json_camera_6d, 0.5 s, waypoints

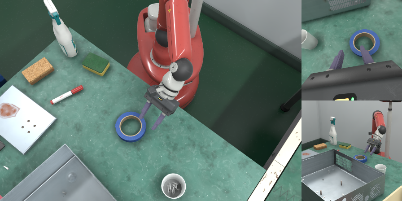R -8 73 1040, -48 78 41, -75 -60 28, 50. Camera 1047, 0 -41 -91
{"arm": {"position": [-0.008, 0.073, 1.040], "rotation": [-0.459, 0.171, -0.872, -0.748, -0.604, 0.276], "gripper": 0.050}}

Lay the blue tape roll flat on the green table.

{"arm": {"position": [-0.041, 0.123, 1.070], "rotation": [-0.459, 0.180, -0.870, -0.747, -0.608, 0.268], "gripper": 0.050}}
